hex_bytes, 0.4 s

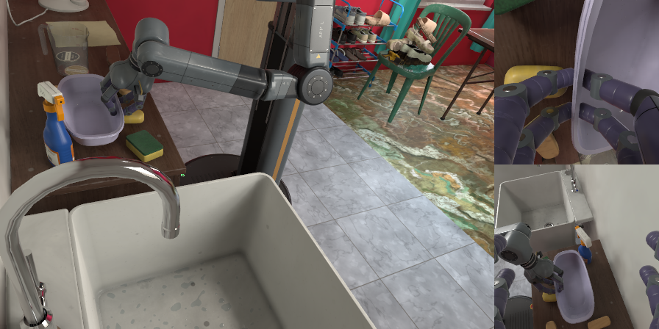R -401 184 977, 21 61 -77, -97 5 -22, 151, tips 22 -87 176, 22 87 176, -22 87 176, -22 -87 176. L -268 628 930, -40 90 18, -85 -30 -43, 0, tips 22 8 174, 22 -8 175, -22 -8 175, -22 8 175. Camera 699, 12 64 76, 98 -18 0

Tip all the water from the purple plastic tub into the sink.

8008008008008008000008008008008008008008008008008008008008227E0859800800800FFF800800800800800800800800800800800800
